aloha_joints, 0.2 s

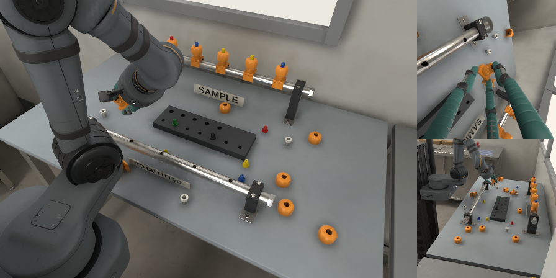R joints -11 37 -3 146 37 71 -100, 455 150 126, 24 69 -69, -35 72 60, 43. Torso joints 676. Base. Camera -3 -333 600, 64 30 -71, 43 -90 1
[-0.184, 0.639, -0.058, 2.547, 0.638, 1.240, -1.750, 0.34, 0.676, 0.000, 0.000, 0.000]

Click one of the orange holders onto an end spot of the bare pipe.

[-0.211, 0.710, -0.046, 2.564, 0.618, 1.271, -1.768, 0.23, 0.677, 0.000, 0.000, 0.000]
